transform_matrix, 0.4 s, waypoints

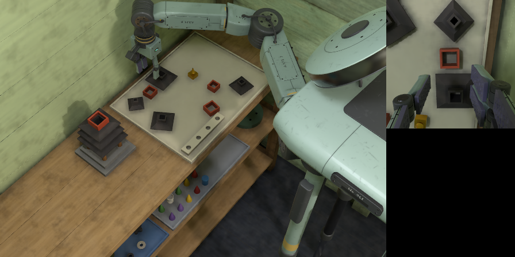R 805 42 876, 0 0 -100, 99 14 0, 48. Base. Camera -179 793 2247, 42 -41 -81, -70 -71 -1
matrix: -0.138 0.990 -0.001 0.805 0.990 0.138 0.002 0.042 0.002 -0.001 -1.000 0.876; gripper: 0.048
base: 0.000 0.000 0.000

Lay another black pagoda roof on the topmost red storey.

matrix: -0.143 0.990 -0.001 0.824 0.990 0.143 0.000 -0.025 0.000 -0.001 -1.000 0.830
